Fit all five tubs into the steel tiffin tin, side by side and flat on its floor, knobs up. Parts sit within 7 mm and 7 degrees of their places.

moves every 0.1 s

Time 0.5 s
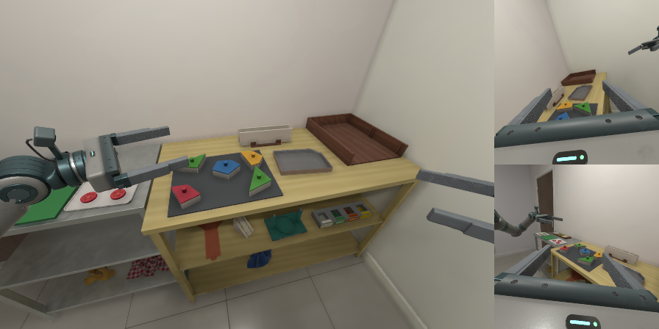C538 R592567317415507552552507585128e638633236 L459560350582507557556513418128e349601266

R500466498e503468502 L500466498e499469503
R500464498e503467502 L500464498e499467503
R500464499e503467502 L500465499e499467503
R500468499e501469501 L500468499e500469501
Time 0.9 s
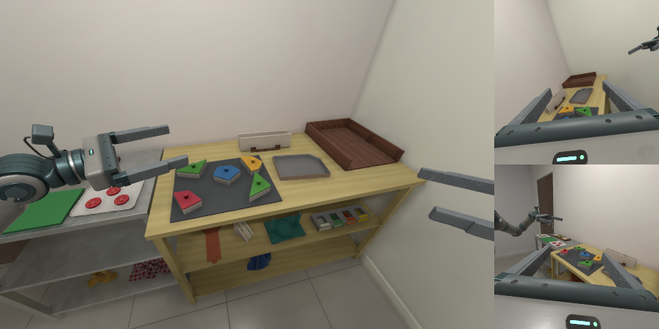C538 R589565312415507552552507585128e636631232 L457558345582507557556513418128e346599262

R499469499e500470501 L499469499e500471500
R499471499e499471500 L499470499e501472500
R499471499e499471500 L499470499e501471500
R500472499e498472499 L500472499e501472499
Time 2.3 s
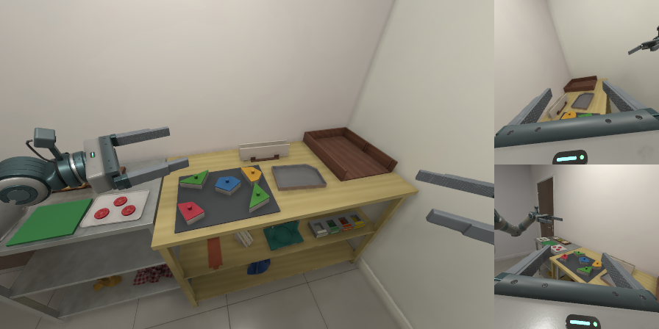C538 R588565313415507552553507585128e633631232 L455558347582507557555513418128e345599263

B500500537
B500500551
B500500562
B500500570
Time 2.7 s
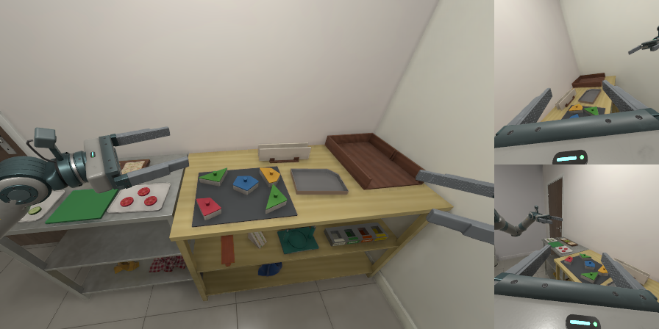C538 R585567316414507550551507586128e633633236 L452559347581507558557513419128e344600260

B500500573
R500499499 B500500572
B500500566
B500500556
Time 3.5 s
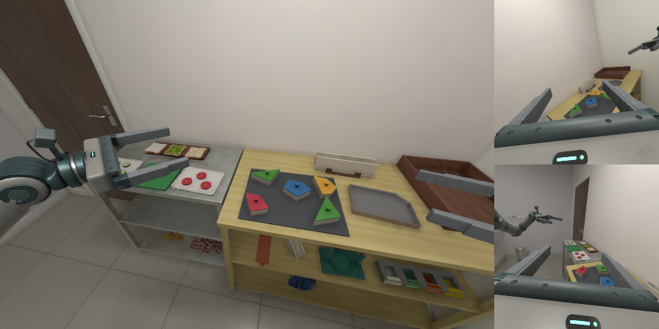C538 R589568314415507552552507585128e636634234 L457561347582507557556513418128e347602263

hold
hold
hold
R498503503499501499460
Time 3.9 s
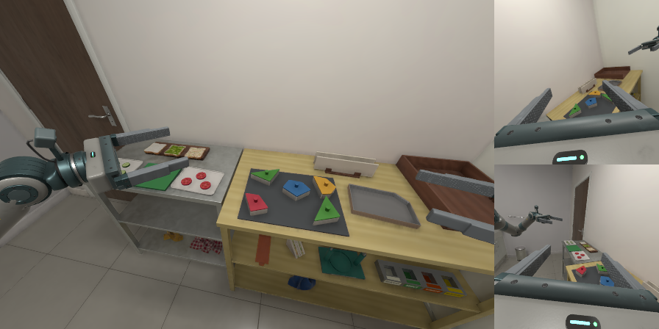C538 R589568314415507552552507585128e635634234 L457561347582507557556513418128e347602264

R497507508498503498460
R495517519496506497460
R493528529493509495460
R492540541490513493460
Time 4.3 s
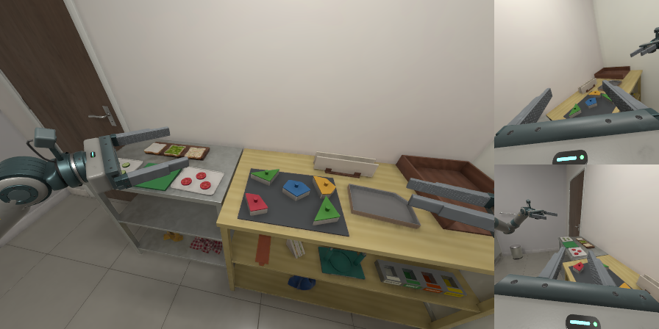C538 R588574320418513557558509581046e635634233 L457561347582507557556513418128e347602264

R491549549487515491500
R491555554486518490500
R492559555485519489500e502497511
R494561554485520489500
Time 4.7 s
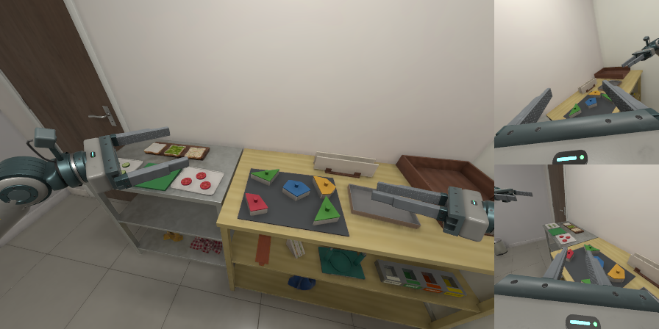C538 R585590337431530567572514568046e636633234 L457561347582507557556513418128e347602264

R496561552485520489500
R497561548485520488500
R499560545485521488500
R500559541484521488500
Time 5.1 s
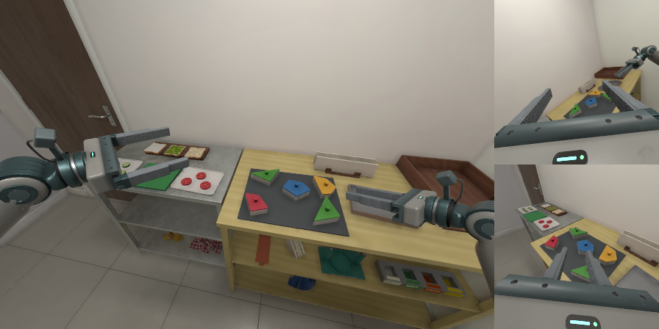C538 R584609352450548572586514549046e635633241 L457561347582507557556513418128e347602263

R501557538484521488500e482508539
R502555535484520489500e477510541
R503554532485520489500
R503552527485520489500
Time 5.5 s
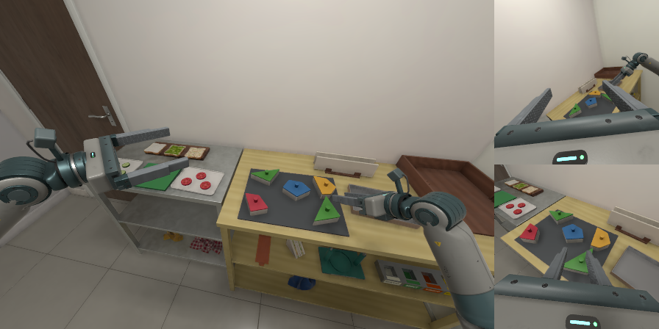C538 R585627363472565571595510528046e629636252 L457561347582507557556513418128e347602263

R503549523485519489500
R502542518487517490500
R503535514488515491500
R502525509491511493500
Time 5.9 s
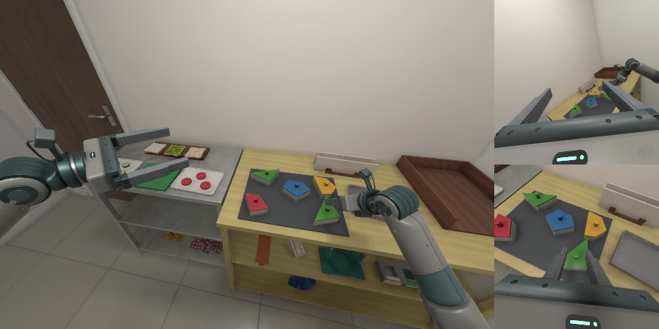C538 R585639368490575565599504512046e622638262 L457561347582507557556513418128e347602263

R502517505494508495500
hold
hold
hold
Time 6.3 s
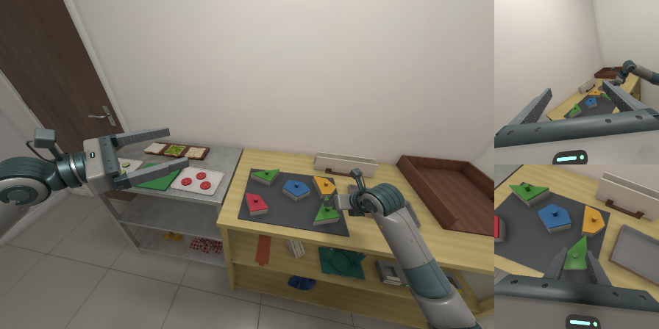C538 R586644370498579562600500505046e619639266 L457561347582507557556513418128e347602263

hold
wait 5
R500504500
R500510502
R500517504
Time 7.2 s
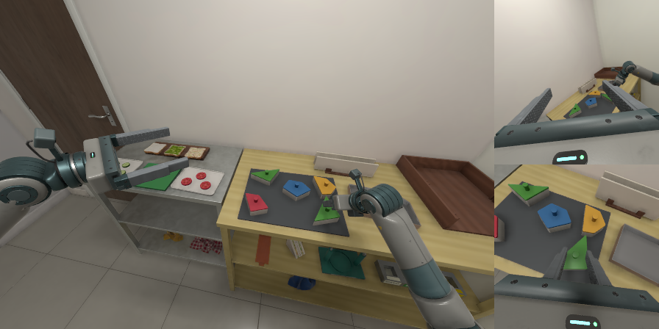C538 R586645370497579562600500505046e619639266 L457561347582507557556513418128e347602263

R500521506
R500522506
R499520505
R500515504
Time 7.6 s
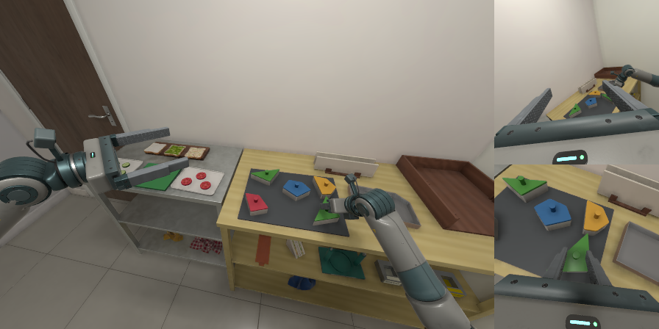C538 R585652372497579561600500505046e617641264 L457561347582507557556513418128e347602263

R500510502
hold
hold
hold
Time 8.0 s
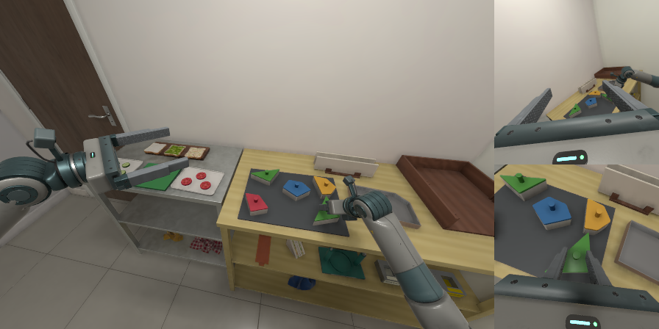C538 R585654373497579562600500505046e617641263 L457561347582507557556513418128e347602263

R500500499
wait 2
R501499499500500500460
R501499499500500500460
R501499499500500500472
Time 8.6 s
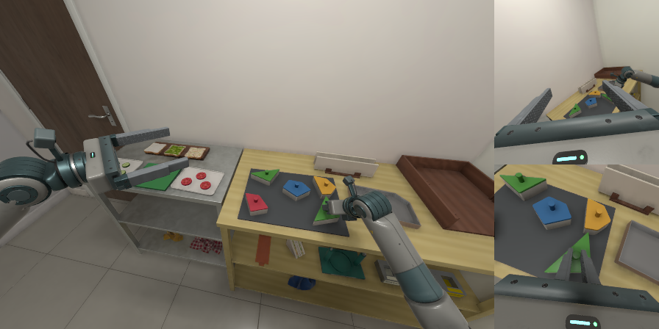C538 R585654373497579562600500505019e617641263 L457561347582507557556513418128e347602263

hold
R500496499
R500489499
R503477499
R508462499500501501500e505489518
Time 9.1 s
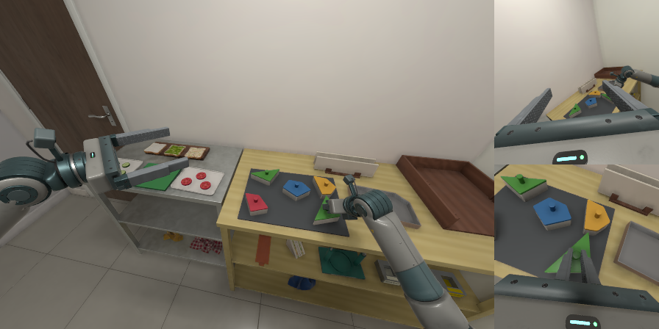C538 R585653373498579561600499505019e617641264 L457561347582507557556513418128e347602263

R519453499500503501500
R534450499500506500500e524474517
R548457498500508500500e536467508
R561470498500510500500e539469496
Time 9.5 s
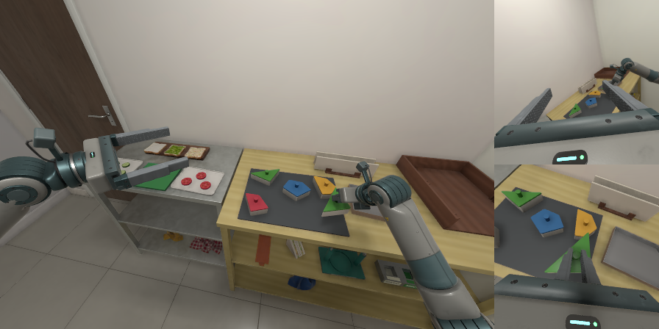C538 R593638373500579561600500500019e623634269 L457561347582507557556513418128e347602263

R569483498500511500500e535476487
R573492498501512500500e528483483
R575496498501513499500e524486482
R575498498501513499500e520488483
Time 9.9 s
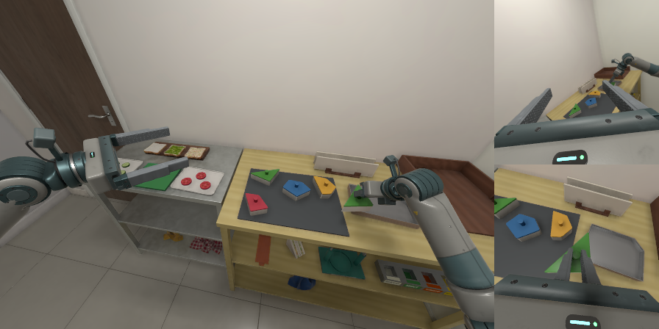C538 R614634373507579561599500488019e633627265 L457561347582507557556513418128e347602263

R575499497500513499500
R575499498500513500500
R575501497500513500500
R575504497500513500500
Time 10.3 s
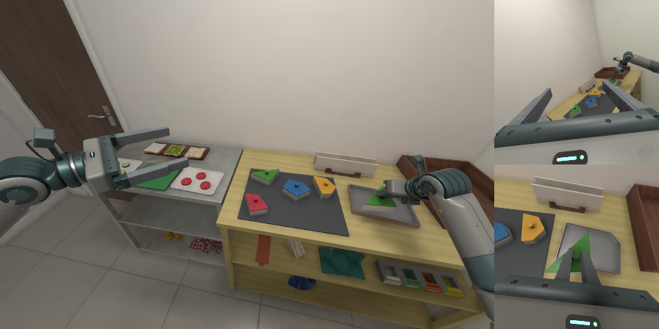C538 R637634373515579559597500475019e639623260 L457561347582507557556513418128e347602263

R574511497500512499500e510493490
R572519497500512499500
R565526497501511499500
R554530498500510499500
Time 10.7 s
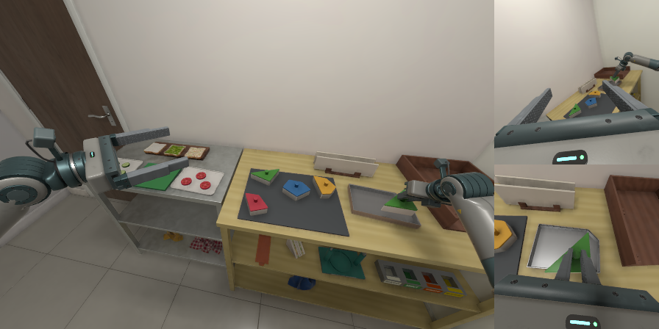C538 R659639372523579557593500463019e642621257 L457560347582507557556513418128e347602263

R540528498
R525522498500505499500
R512515498
hold
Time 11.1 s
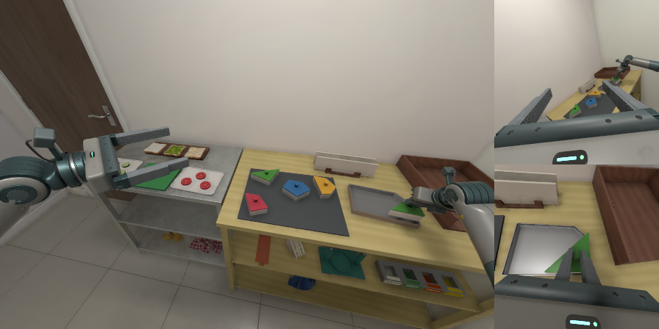C538 R670647372527579555590499457019e641622255 L457560347582507557556513418128e347602263

hold
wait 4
R499498499
hold
hold
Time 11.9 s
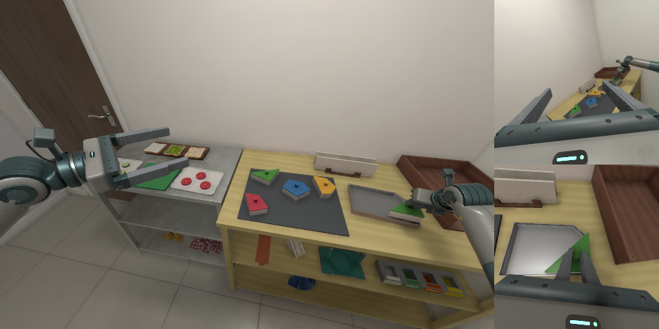C538 R670648372527579555590499457019e641622255 L457560347582507557556513418128e347602263

R499499499
R499502499
R499504499501499500500
R499506498
R499506498
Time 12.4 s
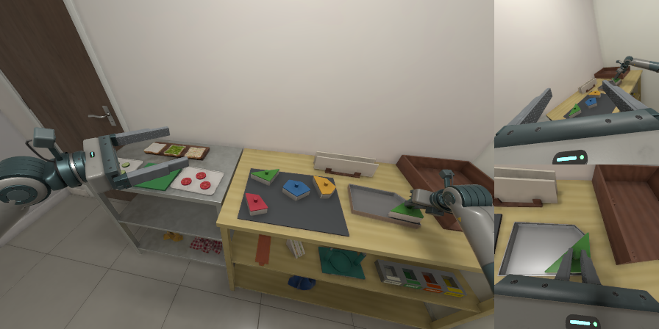C538 R670649372527579556590500457019e641623254 L457560347582507557556513418128e347602263

R500506498
R500505499
R500505499
R499506499
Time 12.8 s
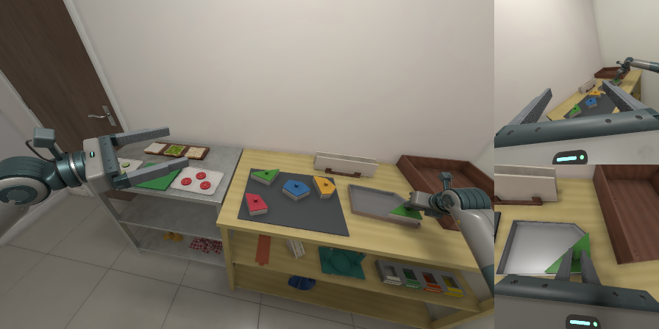C538 R670651372527578556590500457019e641624253 L457560347582507557556513418128e347602263

R499506499
R499506499
R500506499
R500505499
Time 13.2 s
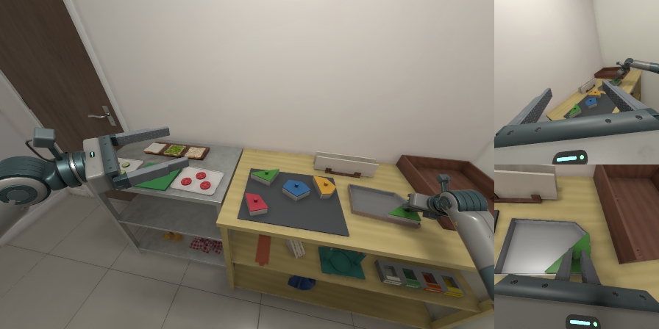C538 R670654372527578556590500457019e640625253 L457560347582507557556513418128e347602263

hold
hold
hold
R500499499500500500526
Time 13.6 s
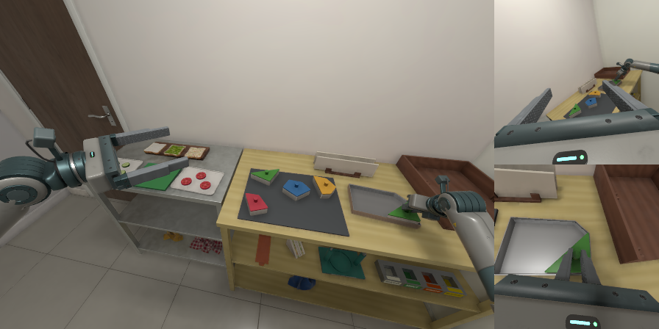C538 R670654372527578556591500457019e640625253 L457560347582507557556513418128e347602263

hold
hold
R500499499
R499496499
R499490499
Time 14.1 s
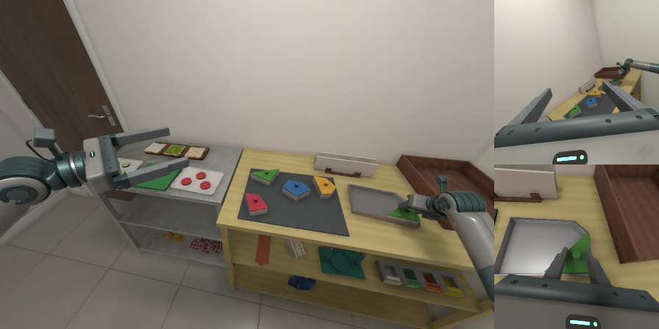C538 R670655372527578556591500457045e640625253 L457560347582507557556513418128e347602263

R498478499
R496464500e505490510
R487455503500498500500e504488514
R474453508500496501500
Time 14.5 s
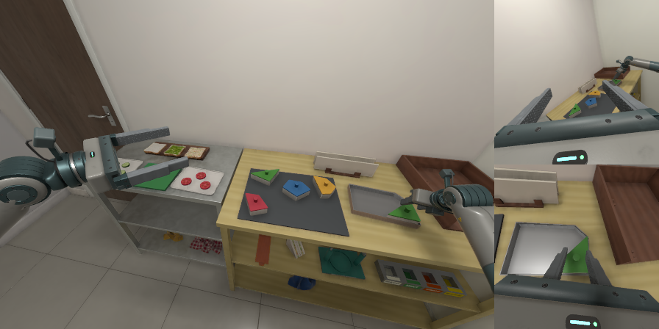C538 R669646372527578556591500458045e641622255 L457560347582507557556513418128e347602263

R457461512500493501500
R443473517500491500500
R432485520500489500500
R426492522500488500500
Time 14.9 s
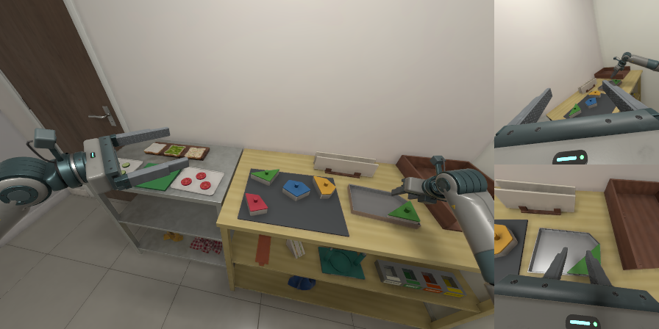C538 R654637377522579558594500465045e640621261 L457561347582507557556513418128e347602263

R424496523500487500500e477511529
R422498523500487501500e474512531
R422499522500487501500e472512532
R422498523500487500500e471510532
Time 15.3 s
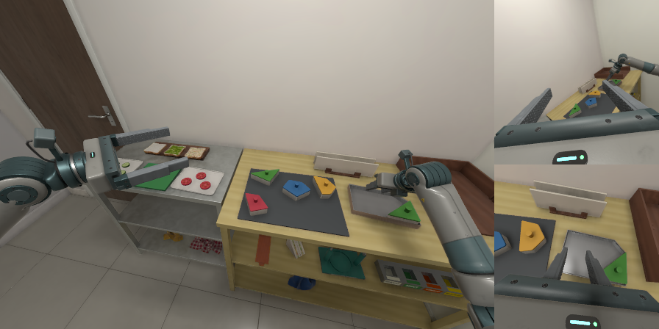C538 R631636384514579560598500478045e633624270 L457561347582507557556513418128e347602263

R422498522500487500500
R422498523501487500500
R422498522500487501500
R422499522500487501500
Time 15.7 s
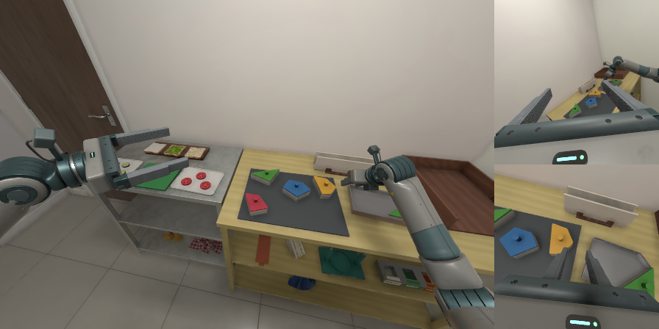C538 R607636391506579561600500491045e624626280 L457561347582507557556513418128e347602263

R423499522500487501500e463504534
R422501522500487500500
R423505522500487500500
R425509521501488500500
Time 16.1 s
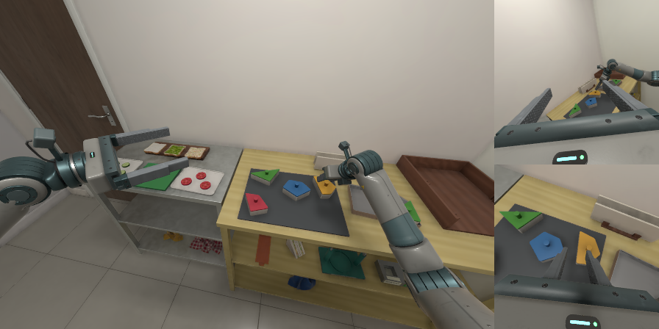C538 R583637398497579561600500505045e613627290 L457561347582507557556513418128e347602263

R433513519501489501500
R443515515501491501500
R459515511500493501500
R475512506
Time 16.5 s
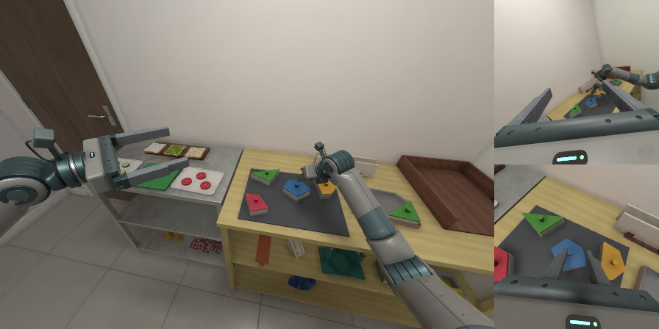C538 R566641403491579561599500514045e604629295 L457561347582507557556513418128e347602263

R488507503
hold
R499501499
hold
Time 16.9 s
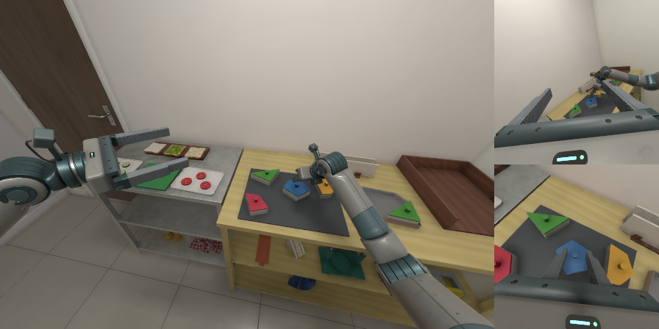C538 R561643405489579561599500517045e602629296 L457561347582507557556513418128e347602263

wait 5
R502499499
hold
hold
R501504500
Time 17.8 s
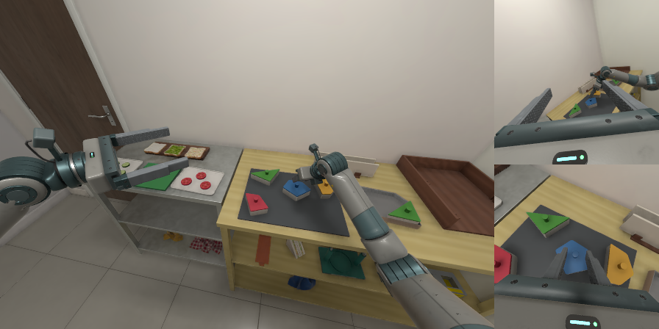C538 R561643405489579561599500517045e602629296 L457561347582507557556513418128e347602263

R500510502e495505498
R500517504e493506497
R499522506e492507497
R499523507e493506497
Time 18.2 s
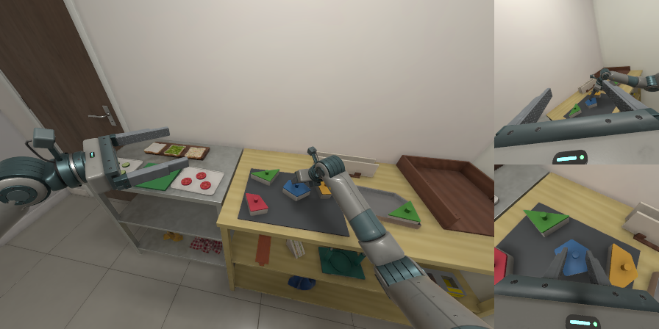C538 R561649406489579560599501517045e600631295 L457561347582507557556513418128e347602263

R499521506e494505498
R500515504e495504499
R500510503501499500500
hold
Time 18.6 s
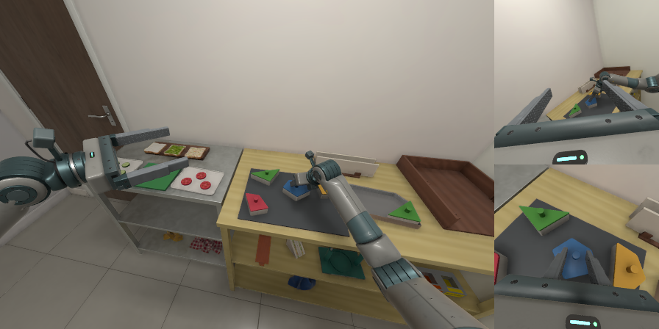C538 R561654408489579561599500517045e599632294 L457561347582507557556513418128e347602263

hold
R501500499500500500500
hold
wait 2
R500499499500500500460
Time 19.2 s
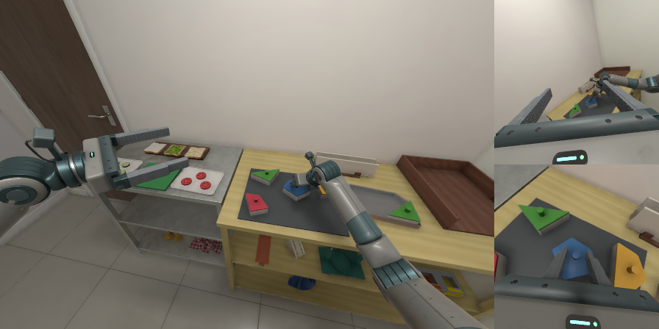C538 R561654408489579561598500517045e599632294 L457561347582507557556513418128e347602263

R500499499500500500460
R500499499500500500460
R501499499500500500480
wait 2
R501495499
R501489499
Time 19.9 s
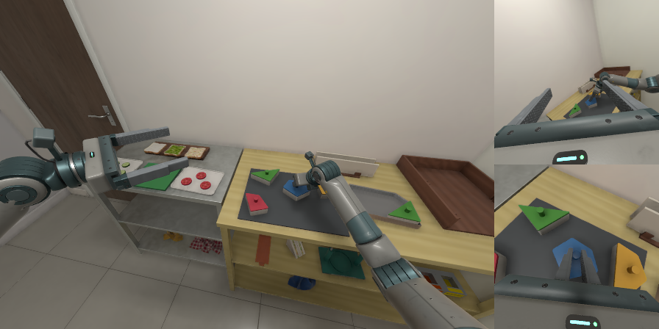C538 R561654408489579560598500517019e599632294 L457561347582507557556513418128e347602263

R503477499
R508462498
R520453496
R534450494
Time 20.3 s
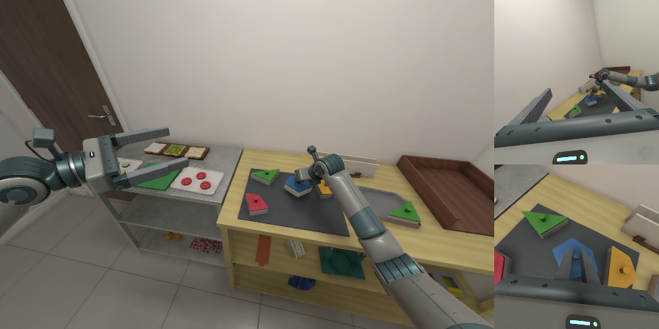C538 R562645408489579560598500517019e601629297 L457561347582507557556513418128e347602263

R550457492
R561470490e535485491
R569482489
R573492489500501500500
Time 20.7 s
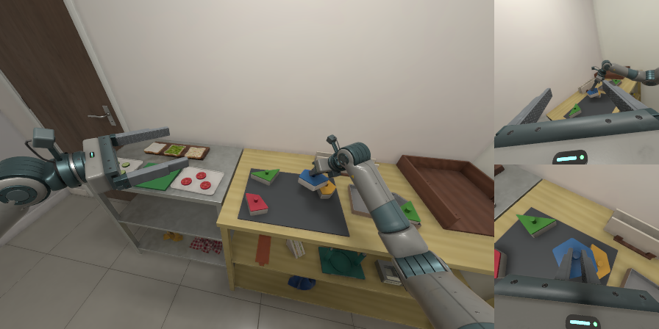C538 R579635406489579560598500517019e611623295 L457561347582507557556513418128e347602263

R575496489
R576498489
R576499488501501500500
R575499488e533489476
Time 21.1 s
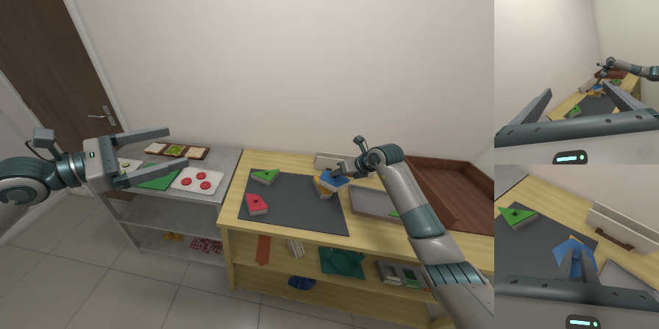C538 R598634403490579560599500517019e623620288 L457561347582507557556513418128e347602263

R575499488e529489478
R575498488500501500500e527487481
R575499488e526485483
R575499488e524484485
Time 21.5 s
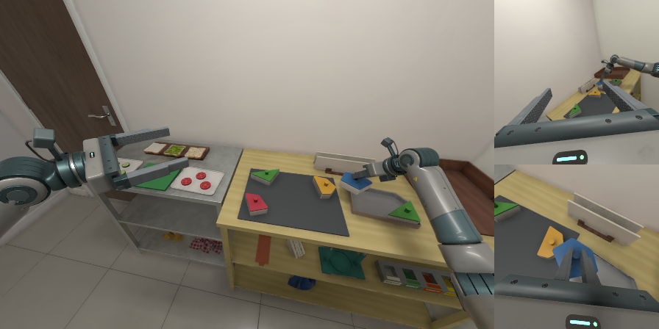C538 R624634399490579561599501516019e632616281 L457561347582507557556513418128e347602263

R575500488
R575502488500501499500
R574507489
R572513489
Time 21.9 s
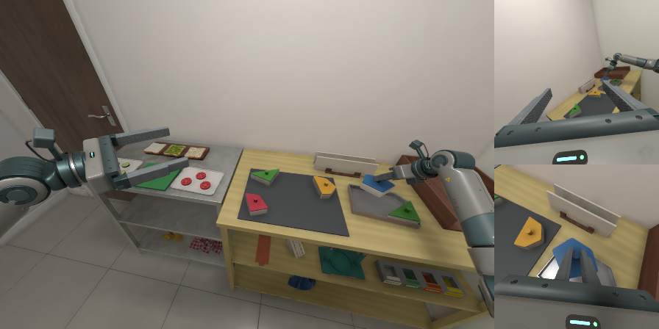C538 R647635396490579561599501516019e639611277 L457561347582507557556513418128e347602263

R565518490501502500500
R555521491
R540519493
R525515495e499500503
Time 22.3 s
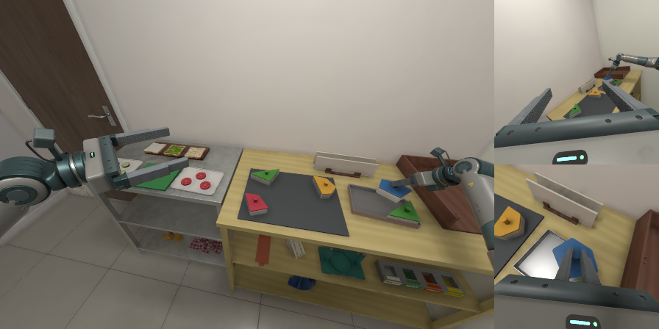C538 R665641394490578561599501514019e642608275 L457561347582507557556513418128e347602263

R512509497
hold
hold
hold
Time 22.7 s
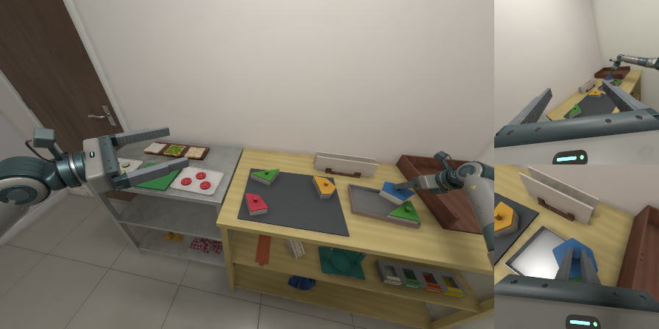C538 R668644393491578561599500514019e642608275 L457560347582507557556513418128e347602263

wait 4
R498498499
hold
R498498499500499500500
hold
